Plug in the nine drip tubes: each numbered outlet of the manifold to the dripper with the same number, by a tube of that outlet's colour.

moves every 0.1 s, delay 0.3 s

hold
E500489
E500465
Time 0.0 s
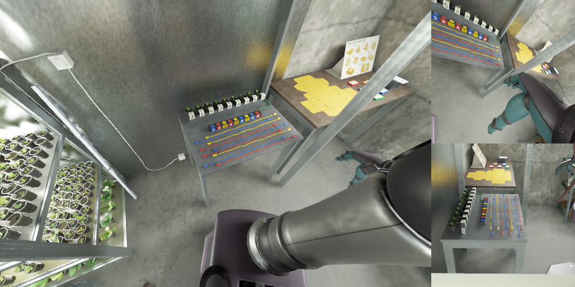C553 R616626313500600500517500599096t515488623i521606624m504606625r487607622l472604602e545527262 E508553

E500434
E500413
E500412
E500436
hold
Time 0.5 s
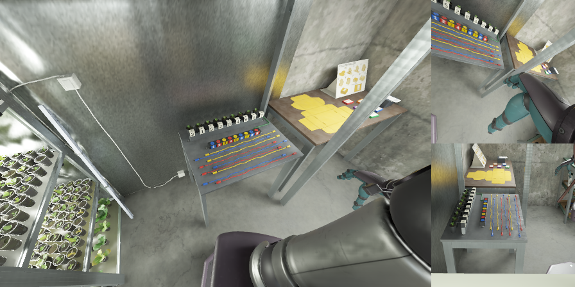C544 R616628310500600500517500599096t515488623i521606624m504606625r487607622l472604602e545529260 E508545

hold
hold
hold
hold
hold
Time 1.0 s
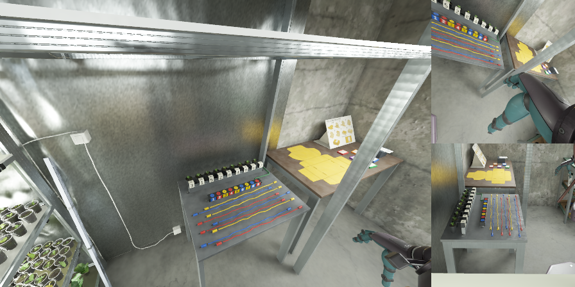C528 R616633307500600500517500599096t515488623i521606624m504606625r487607622l472604602e545534257 E508529

hold
Ri499500500m500496500
Ri497500500m500476497r500484501l500495502
Ri496500500m501449480r500456492l502471507
Ri495500500m502445456r502438465l506442491
Rm502466456r503452448l507442463
Rm501488473r502478457l505467455
Rr501497480l501493467
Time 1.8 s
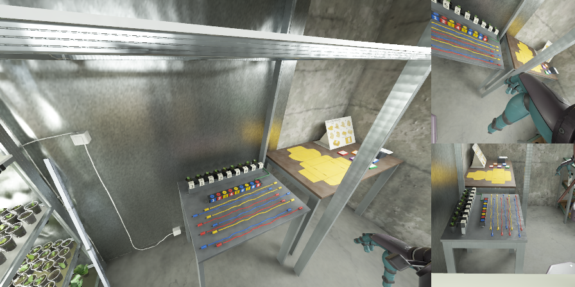C528 R616633307500600500517500599089t515488623i518606624m504579621r487587622l472595606e545534257 E508529

Rm500499495r500500495l500500489
Rr500500498l501500498
Rr500501497l500500498
R500496500r500501497l500500498e500497500
R500489500r500500498e500489500
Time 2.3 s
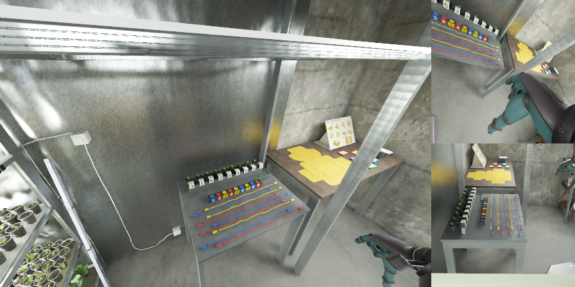C528 R616633307500600500517500599072t515488623i515605624m506544576r490540569l479539562e545534257 E508529

R500479500r500500499l500500499e500480500
R500472499e499474500
R500468499e498472499
R500470499e499472500
R500476500e502474500
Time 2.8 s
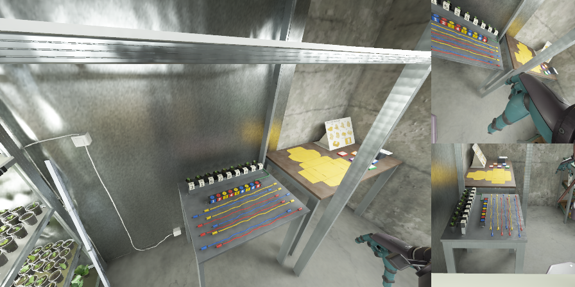C528 R616633307500600500517500599072t515488623i515605624m506544574r490540566l478539560e544535257 E508529

Re503482501
hold
hold
R499499499
hold
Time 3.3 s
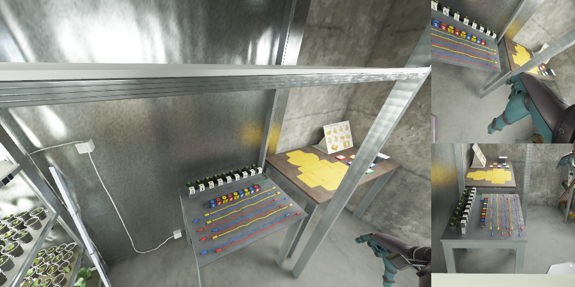C528 R616633307500600500517500599072t515488623i515605624m506544574r490540566l478539560e545534257 E508529

hold
hold
hold
B502498503
B508492511
B516483522
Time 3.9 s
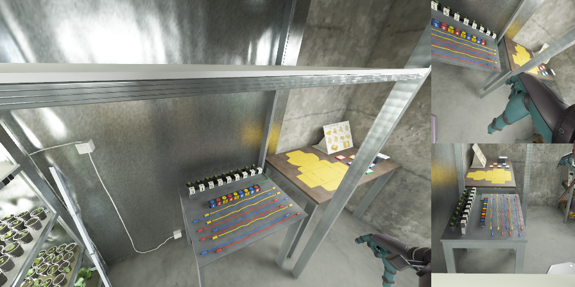C528 R616633307500600500517500599072t515488623i515605624m506544574r490540566l478539560e545534257 E508529

B525474534
B533466544
B540461552
B545456558
B549453563
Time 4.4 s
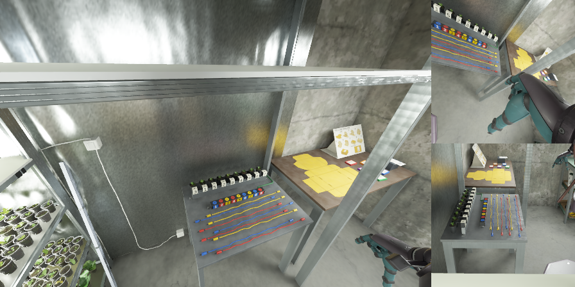C528 R617633307500600500517500599072t515488623i515605624m506544574r490540566l478539560e544534256 E508529

B551452566
B551452566
B549453565
B546455561
B542460555
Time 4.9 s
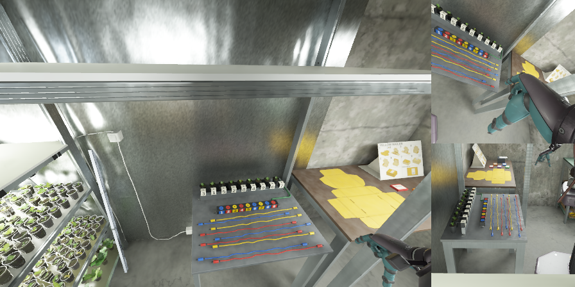C528 R616633307500600500517500599072t515488623i515605624m506544574r490540566l478539560e542534255 E508529

B536465547
B528472538
B520479528
B512488516
hold
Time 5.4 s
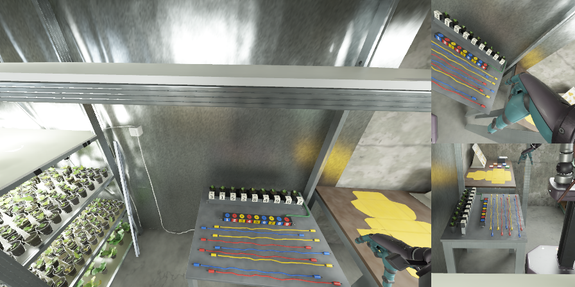C528 R616633307500600500517500599072t515488623i515605624m506544574r490540566l478539560e542534255 E508529

hold
hold
hold
hold
hold
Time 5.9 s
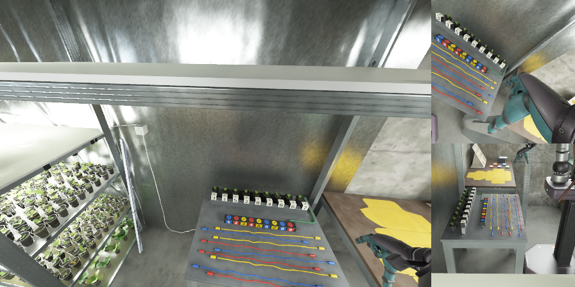C528 R616633307500600500517500599072t515488623i515605624m506544574r490540566l478539560e544534257 E508529

hold
hold
hold
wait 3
E490514
E470541
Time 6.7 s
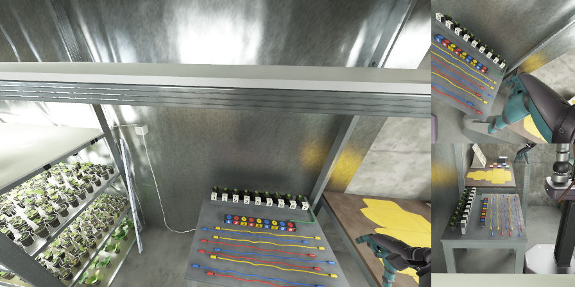C528 R616633307500600500517500599072t515488623i515605624m506544574r490540566l478539560e545534257 E508529

E447574
E431597
E429599
E444579
hold
hold
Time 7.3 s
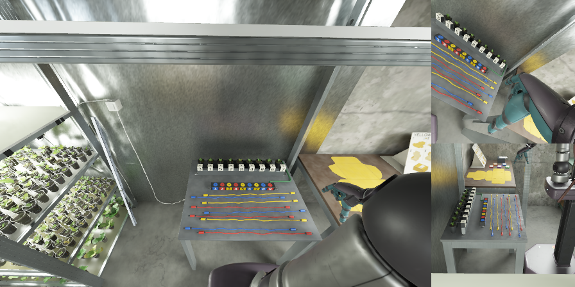C538 R606630324500600500505500600072t515488623i515605624m506544574r490540566l478539560e541531265 E501539

hold
hold
hold
hold
hold
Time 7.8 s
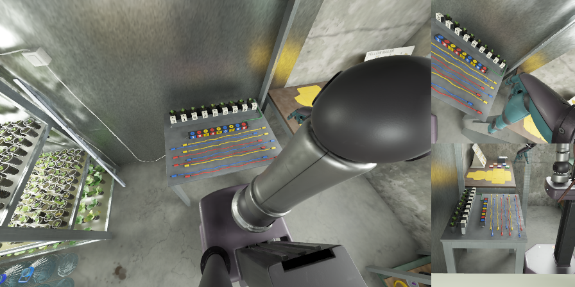C557 R582625353500600500481500598072t515488623i515605624m506544574r490540566l478539560e532526280 E488558

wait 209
R494509505498501501500t500508502i500486502
R486519512496502501500t500512501i500483498
R475533519493503502500t500511501i500485496
R467541524491505501500t500510498i500487485
R460547525491505501500t500510493i501488485
R456549524491505500500t500512486i501490489
R452549522492504499500t500511485i501490496
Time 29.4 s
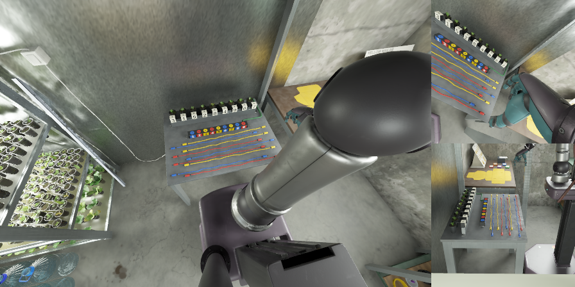C557 R578630356499600496483503598052t515499625i515588623m506544574r490540566l478539560e534526283 E488558

R449548519493504499500t501511488i501494499
R446546516495504498500t501512494i501494499
R444545512496503498500t501510498i501495500
R443543509497503498500t500504499i500497499
R441541506498502498500t501508497i502489495m500500498r500500498l501501498
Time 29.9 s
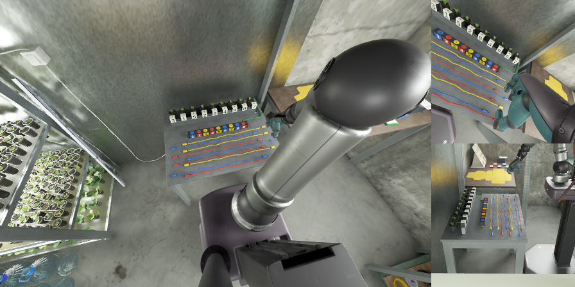C557 R561649365497599484489516598026t516516609i517571608m506544574r490540566l478539560e540529294 E488558

R440539502t501500500i500499500m500499500r500499500l501500500
R438537498501501498500t501501501m500500501r500500501
R438535494502500499500t500501500i500499501m500500501r500500501l500500501
R437533491503500500500t501512496i502488495m500500498r500501498l500500498
R436530487504499501500t500501500i500501500m500500501r500501500l500500499
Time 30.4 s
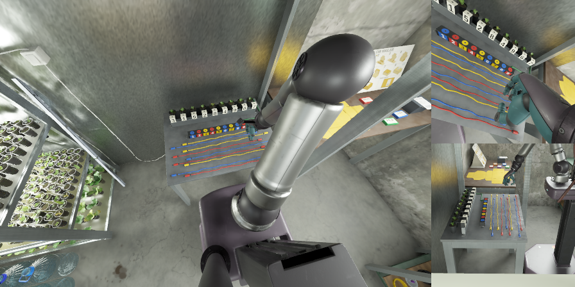C557 R538667369499598479493521598009t517528605i518562605m506544573r490540565l479539559e539534310 E488558

R436527484505499503500i499505502m500500501l500500501e510529539
R436523480505498504500r500500501l500500501e508531538
R437520477506498505500
R439519473506498507500
R441519470505498508500
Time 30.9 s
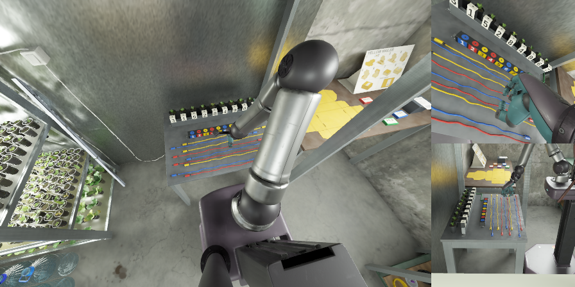C557 R516679367500598482493518598004t518532605i519560606m506543574r490541565l479539559e540543324 E488558

R443518466505497509500
R444517463504497510500
R446516459504497511500e482551539
R448515457503497513500
R451516454503497514500
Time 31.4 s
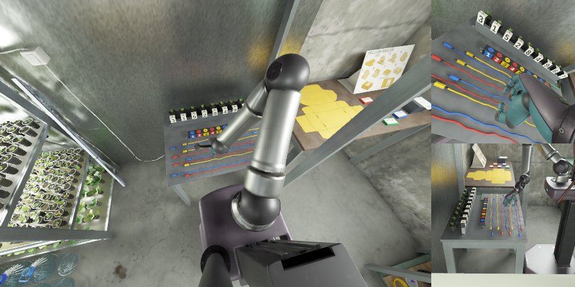C557 R488688357492599490489510599011t518528606i518566608m506543574r490541566l479539560e539557340 E488558

R453517452502496515500
R460517453501497514500
R467515458500497513500
R477513468499498510500e481548512
R485511477499498507500
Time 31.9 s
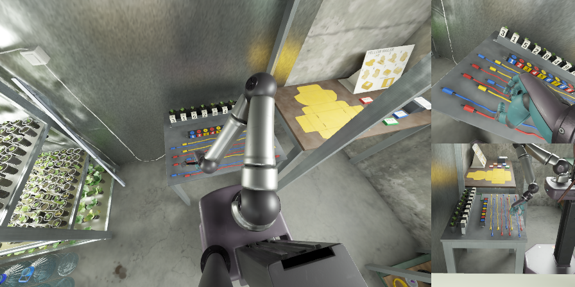C557 R466695341476597494483502599011t518528606i518566608m506543574r490541566l479539560e530579355 E488558

R491510486499499504500
R495509490
R497509493500500502500
R499508495
R500506497
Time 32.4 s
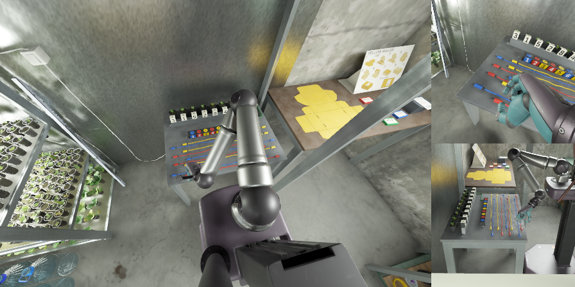C557 R455700329464593492480500598011t518528606i518566608m506543574r490541566l479539560e522597360 E488558

hold
hold
hold
hold
hold
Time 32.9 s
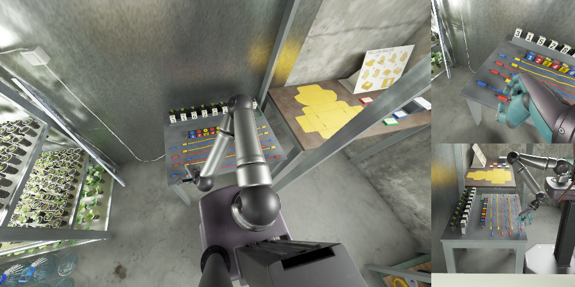C557 R454703327462592492480500598011t518528606i518566608m506543574r490541566l479539560e520602361 E488558

hold
R501499499
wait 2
R501505506
R502512512
R502518514500500501500
R502519510
R501517505
R501514501
R501509498500500500500
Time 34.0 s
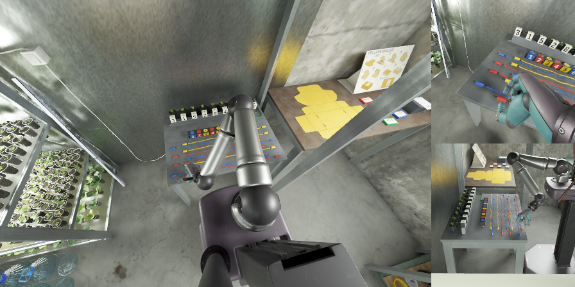C557 R454706330462592492480500598011t518528606i518566608m506543574r490541566l479539560e521603361 E488558

R501505495
R502504496
R502505497
R501506499
R501506499
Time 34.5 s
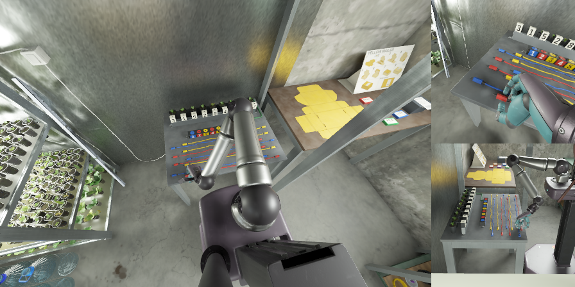C557 R455712331461592492480500598011t518528606i518566608m506543574r490541566l479539560e521608361 E488558

hold
hold
hold
hold
Rt500504501i500496501
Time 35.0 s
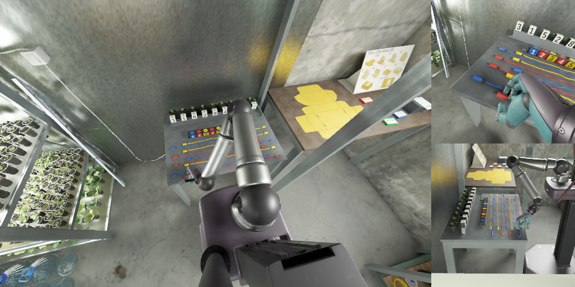C557 R455713330461592492480500598011t518528606i518566607m506543574r490541566l479539560e520610362 E488558

hold
Rt500504500i500498500
Ri500501500
Rt499502500
Rt499499500i499500500
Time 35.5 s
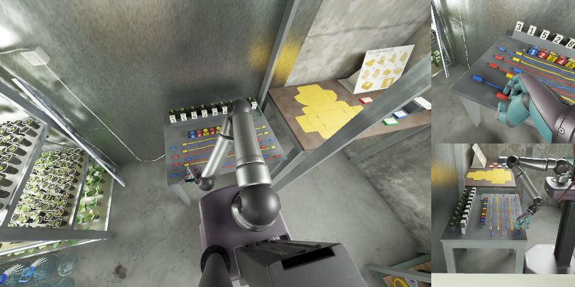C557 R455713331461592493480499598008t518531607i518565608m506543574r490541566l479539560e520609362 E488558

Rt499499499i500497499m500500499
Rt500502498i501494498m500500497r500500497l500500498
Rt500506497i501491497l501500497
Rt500507497i501491497m500500497r500500497
Rm500500497r500500497l501501497
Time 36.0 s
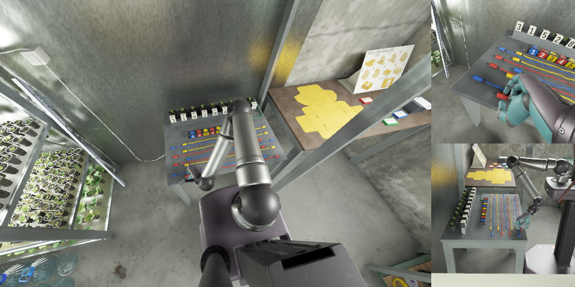C557 R455713330461592493480500598006t518533606i518565607m506543574r490541566l479539560e520610362 E488558

Rt501505499i501494499m500500497r500500497
Rm500500497r500500497l500500498
Rt501506498i501493499m500500497r500500497l500500498
Ri501493498m500500497l500500498
Rt500506497m500500497r500501497l500501498
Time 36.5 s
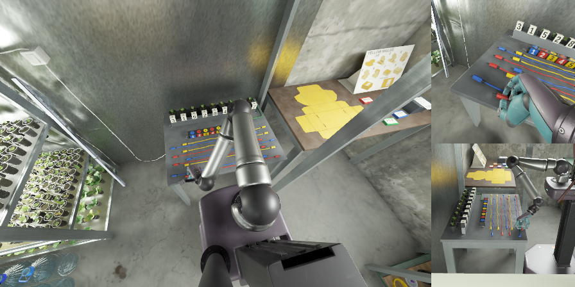C557 R455714330461592492480500598000t518536604i518560605m506543569r490540561l479540555e520610362 E488558

Rt500507497i501492497m500500497l500501498
hold
Rm500501499r499501499l500501499
hold
hold
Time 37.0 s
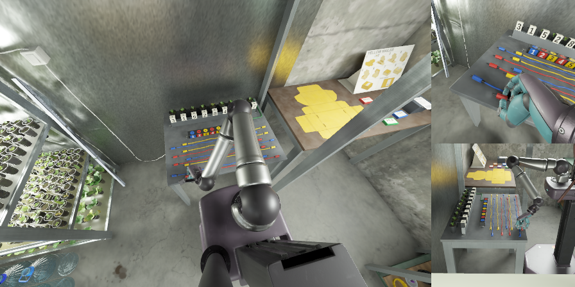C557 R455714330461592492480500598000t518537605i518560606m506543564r490541557l479541552e520610362 E488558

R500499498m500501499r500501499
R500495498
R500492498
R500490499e506494500
R501492499e504495500
R501494500
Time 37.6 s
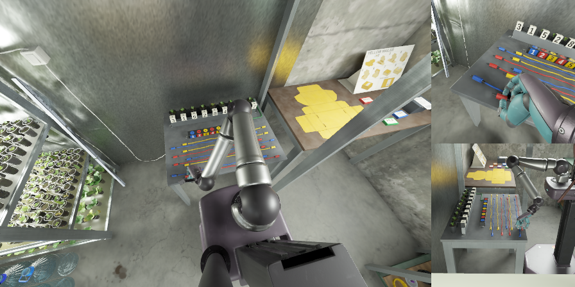C557 R455713330461592492480500598001t518537605i518559607m506545562r490542556l478542551e520609361 E488558

hold
hold
hold
R502488500
R504476502501500499500t502515492i503486492m500500501r500500501
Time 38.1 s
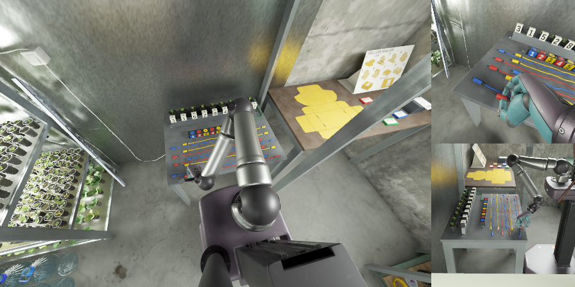C557 R455711330462592492480500598001t518536605i518559607m506545562r490543556l478542551e522607361 E488558

R510461509502500497500t503523484i505478485m500500502
R518454517505500494500t504526481i506476482m500500501
R528454527508500490500t504526481i506475482r500501500e520430483
R536460535511500486500i506475481m500500499r500501499
R541468541514500481500
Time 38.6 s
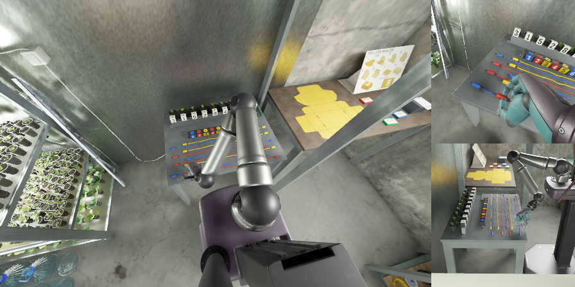C557 R456705331462592493480500598000t518537605i518559607m506545563r490542557l478542551e523601361 E488558

R544475545516501478500
R545481546516502475500
R546486547516503475500e491466481
R546490548514503474500e491475484
R547492550513504474500e492483488
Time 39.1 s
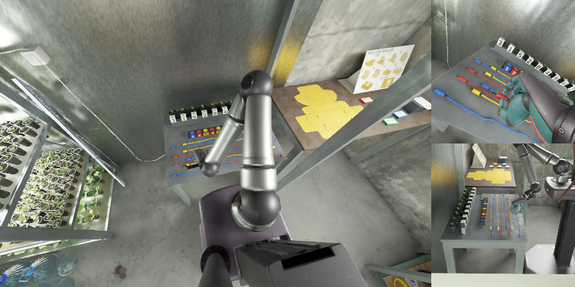C557 R470690345482598507479490597000t518538605i518559607m506545563r490543556l478542551e528574352 E488558

R547494550511504473500e491487491
R547495550509504473500
R547497550508504473500
R547498550508505473500
R547499550507505473500
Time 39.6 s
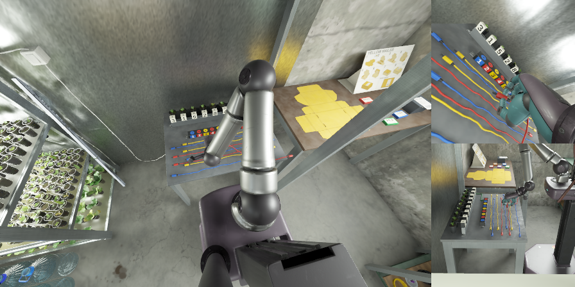C557 R492685367521594526477479595000t518538605i518559607m506545563r490543556l478542551e524563346 E488558

R547500550506504472500e488513508
R547501551504503472500e490516510
R548502551502503471500e490520512
R548503551501503470500e489523513
R548503551500502470500
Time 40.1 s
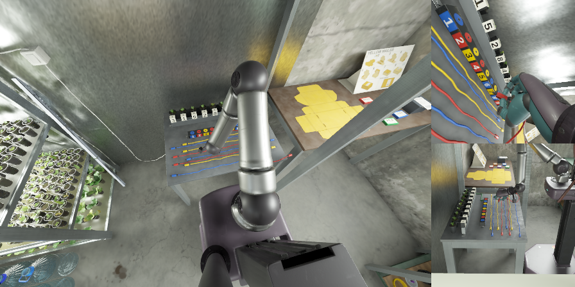C557 R511685385553579530475480595000t518538605i518559607m506545563r490543556l478542551e520563346 E488558

R548504551499501472500
R548504551498501474500
R548506549498500479500
R545509546498500485500
R536515536499499491500
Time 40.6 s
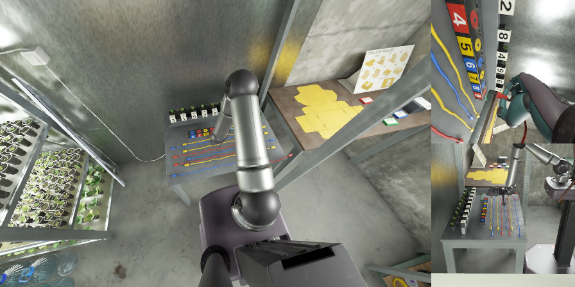C557 R531685406581552528472491596000t518538605i518559607m506545563r490543556l478542551e516572351 E488558

R526519525e511526511
R515519513e508524509
R507516506e507519507
R503512502e502513504
R501508500e501509503
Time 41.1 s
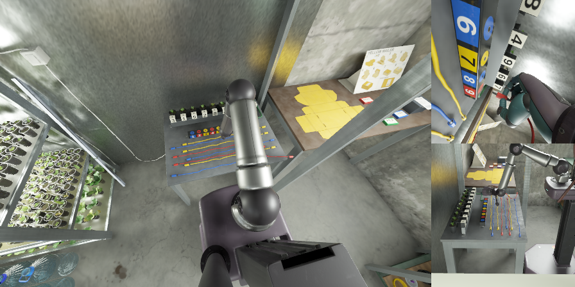C557 R549690423590534527472500596000t518538605i518559607m506545563r490543556l478542551e517584356 E488558

R500506499
R500504499
hold
hold
hold
